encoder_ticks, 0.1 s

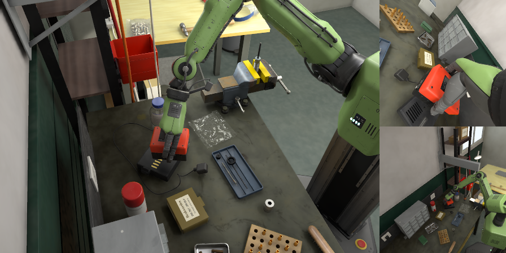R joints -32 134 103 17 93, 546 -324 908, 19 -12 -97, 67 74 5, 89, tips 14 -7 124, 24 101 126, 6 95 126, -11 43 56. Torso joints 537. Camera 852 206 1678, -38 -54 -75, -81 58 0
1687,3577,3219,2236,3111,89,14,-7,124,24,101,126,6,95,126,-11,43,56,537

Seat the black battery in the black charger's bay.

1651,3616,3175,2182,3208,75,15,27,126,23,91,128,6,80,126,-11,43,56,537
